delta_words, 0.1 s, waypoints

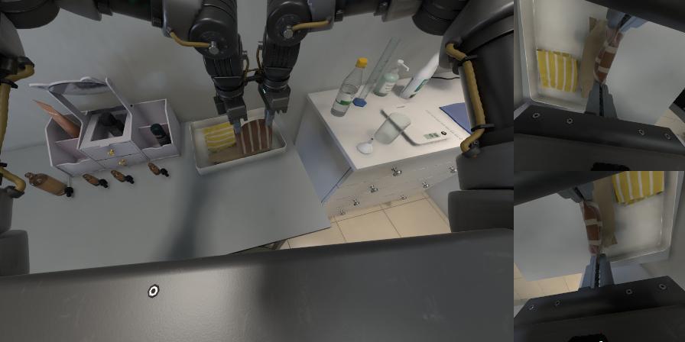R 37 377 427, -6 100 4, -30 -6 95, 4. L -60 378 396, 3 100 6, 31 5 -95, 3. Base. Head -5 58. Camera 553, 0 85 53, 100 0 0

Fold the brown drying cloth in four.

R right 25 down 5 away 15 tipaway 1 close 1 L right 20 down 5 away 15 tipaway 1 close 3 B500500500 E496498
